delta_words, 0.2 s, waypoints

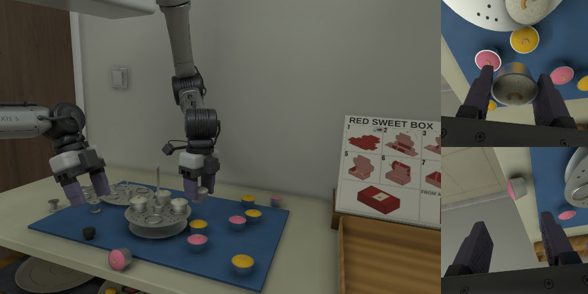R -279 267 631, 38 91 -17, 42 0 91, 58. L -43 284 724, 0 100 0, 65 0 76, 48. Base. Camera 426, 1 23 97, 100 -4 0

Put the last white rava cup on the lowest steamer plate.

R right 0 L left 47 near 3 cw 10 close 3 B500500500
